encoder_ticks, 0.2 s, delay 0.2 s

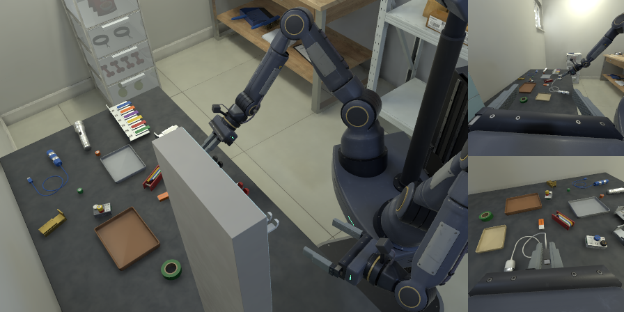R joints 36 34 11 109 119 20 12, 571 -327 878, 79 22 -58, 26 -97 0, 13. L joints 54 2 3 129 67 86 27, 349 250 1081, 59 -81 -7, -80 -57 -15, 110. Torso joints 485. Base. Camera 590 785 1963, -7 -69 -72, -98 20 -9
2457,2435,2173,3290,3404,2270,2188,13,2658,2068,2078,3511,2810,3026,2356,110,485,0,0,2048

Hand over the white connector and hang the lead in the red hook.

2456,2440,2168,3288,3406,2274,2185,10,2678,2073,2097,3513,2810,3022,2348,110,528,0,0,2048
